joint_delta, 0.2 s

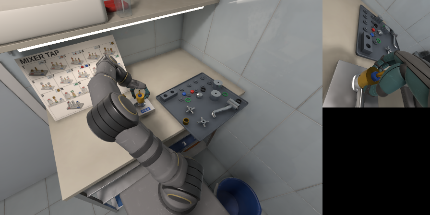R joints -38 40 -54 83 -3 84 111, 474 -83 81, 1 0 -100, -52 -85 0, 36, tips 12 13 105, 20 61 105, 5 61 105. Torso joints 463. Base. Head -34 50. Camera 3 116 591, 53 -36 -76, -56 -83 0

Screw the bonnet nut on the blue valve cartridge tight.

R559558504409565609580485t504518497i499492499m500492498 B500500500 E499500
